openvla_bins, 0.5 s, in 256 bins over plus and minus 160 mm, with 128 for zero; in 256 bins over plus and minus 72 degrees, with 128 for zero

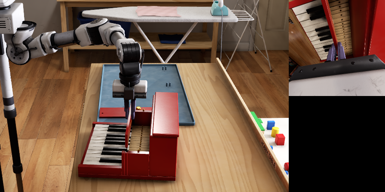R -48 65 1554, -1 91 40, 100 3 -4, 7. Base. Camera 843, 1 -91 -40

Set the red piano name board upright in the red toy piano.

128 131 127 128 128 128 0 128 128 128
